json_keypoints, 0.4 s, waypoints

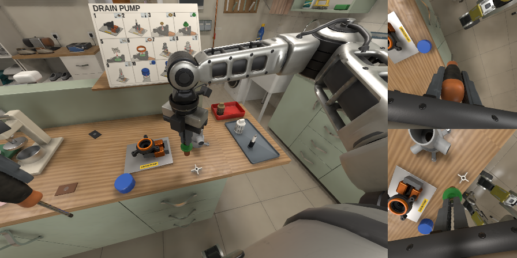R 376 -97 170, 1 1 -100, -75 -66 -1, 7. L 279 200 287, -2 -2 -100, -74 67 1, 29. Base. Head -20 44. Camera 117 -28 474, 68 -25 -69, -34 -94 0
{"right": {"points": [375.1, -98.0, 289.5, 386.0, -88.3, 169.7, 365.9, -105.9, 169.4]}, "left": {"points": [282.3, 201.9, 406.9, 261.2, 216.5, 287.1, 297.5, 183.7, 286.8]}, "base": [0.0, 0.0, 0.000], "head": [-0.350, 0.767]}

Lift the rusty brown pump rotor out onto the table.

{"right": {"points": [350.6, -125.5, 240.6, 358.3, -118.2, 120.7, 343.0, -131.5, 120.6]}, "left": {"points": [282.4, 202.3, 407.2, 271.9, 206.7, 287.3, 287.0, 193.5, 287.2]}, "base": [0.2, 0.0, 0.000], "head": [-0.348, 0.766]}
